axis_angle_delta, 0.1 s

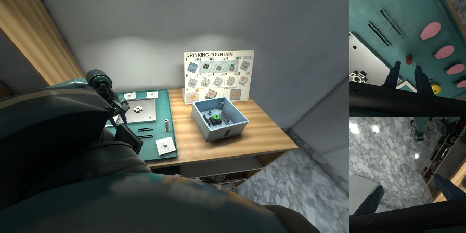R 294 -294 321, 0 0 -100, 0 100 0, 110. L 169 465 87, 0 0 -100, -100 3 0, 32. Base. Head 43 46. Camera 88 56 483, 51 48 -71, 69 -73 0

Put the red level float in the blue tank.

right position: 0.0 0.0 0.0
left position: -0.5 0.4 -0.8; rotation: 0.00 0.00 1.00 0.5
base: 0.0 0.0 0.0
